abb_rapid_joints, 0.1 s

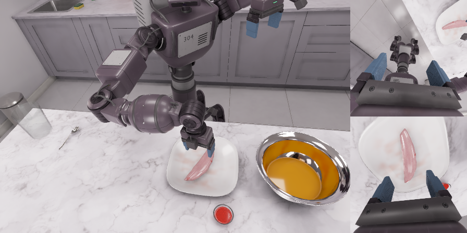R joints 59 67 -38 98 -96 95 -79, 627 -328 117, 3 10 -99, 88 47 7, 76. L joints 128 48 -79 92 -57 97 -107, 542 14 411, 0 0 -100, 0 -100 0, 94. Torso joints 223. Camera 1016 -612 753, -63 33 -70, 55 83 -10
T_ROB_R: MoveAbsJ [58.6,67.1,-38.0,98.4,-95.9,95.1,-78.9], vmax, fine, tool0;
T_ROB_R: g_MoveTo 76.0;
T_ROB_L: MoveAbsJ [127.8,48.5,-79.2,92.1,-57.4,97.0,-106.9], vmax, fine, tool0;
T_ROB_L: g_MoveTo 94.0;
Set_torso [223.3];

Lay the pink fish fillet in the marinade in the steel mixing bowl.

T_ROB_R: MoveAbsJ [58.8,63.6,-42.7,95.7,-102.5,95.0,-72.6], vmax, fine, tool0;
